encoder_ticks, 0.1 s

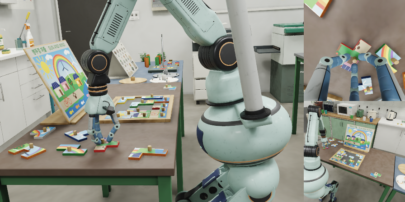R joints -26 23 117 -9 30 29, 361 194 26, 1 1 -100, 100 7 1, 24, tips 0 -20 146, 17 10 147, -17 10 147. Torso joints 195. Base. Camera 96 1158 402, 10 -96 -26, -99 -9 -6
1747,2310,3379,1948,2394,2383,24,0,-20,146,17,10,147,-17,10,147,195,0,0,2048

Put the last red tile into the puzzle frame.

1747,2309,3379,1948,2395,2383,17,0,-16,146,13,8,147,-12,7,147,195,0,0,2048
